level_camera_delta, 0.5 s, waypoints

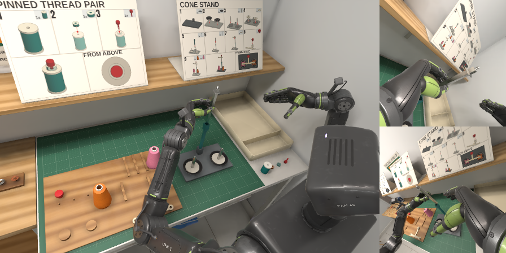R 396 499 657, -83 42 -38, -42 0 91, 96, tips 15 -12 123, 21 106 124, 4 106 125, -13 107 122, -28 104 102. L 161 563 694, 90 -2 44, 44 0 -90, 6, tips 14 -35 124, 25 -55 126, 6 -57 125, -10 -43 56, -22 -42 51. Base. Camera 1681, 10 70 71, 99 -14 0

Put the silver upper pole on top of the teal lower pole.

R500500500500499500500t500500500i500500500m500500500r500500500l500500500 L500505499499499499494t505477491i496511495m499511495r500500500l500500500 B501500501
